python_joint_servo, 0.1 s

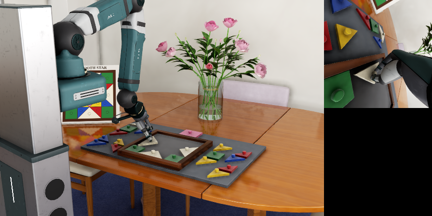R joints -9 65 127 -55 -38, 471 55 750, 24 -34 -91, 79 62 -2, 3, tips 16 34 124, 16 60 126, 7 44 67. Torso joints 703. Base. Camera -628 -1034 1338, 70 65 -29, 68 -73 -1
arm.servo_j([-0.153, 1.133, 2.225, -0.958, -0.663])
arm.gripper.move(0.003)
arm.move_thumb(0.016, 0.034, 0.124)
arm.move_index(0.016, 0.060, 0.126)
arm.move_middle(0.007, 0.044, 0.067)
torso.move(0.703)
base.move(0.000, 0.000, 0.000)

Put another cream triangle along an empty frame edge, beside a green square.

arm.servo_j([-0.170, 1.127, 2.238, -0.950, -0.617])
arm.gripper.move(0.000)
arm.move_thumb(0.016, 0.038, 0.123)
arm.move_index(0.016, 0.055, 0.124)
